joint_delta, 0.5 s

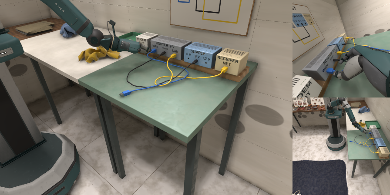R joints -48 58 85 -31 73, 544 598 76, 2 88 -47, 100 -3 -2, 17, tips 15 24 124, 16 70 125, 6 43 72. Torso joints 615. Base. Camera 1180 -51 417, -59 58 -56, 73 68 -7

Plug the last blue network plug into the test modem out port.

R511446557497499499t500500500i500500500m500500502
